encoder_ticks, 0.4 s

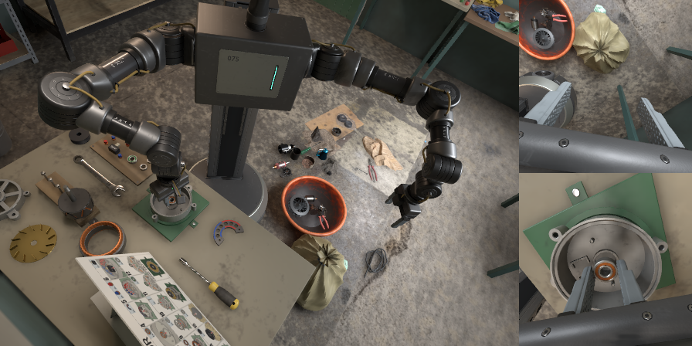R joints 100 35 -116 123 -68 -4 -44, 432 -238 61, 0 1 -100, 64 -77 0, 31. L joints 105 65 -122 86 -72 8 15, 480 559 73, 0 -1 -100, 100 -10 0, 88. Torso joints 725. Base. Camera 930 -152 973, -55 20 -81, 8 98 18
3189,2443,723,3446,1277,2004,1544,31,3246,2782,660,3022,1227,2142,2218,88,725,0,0,2048

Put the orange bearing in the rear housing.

3175,2443,719,3440,1281,1990,1537,1,3246,2782,660,3022,1227,2142,2218,88,725,0,0,2048
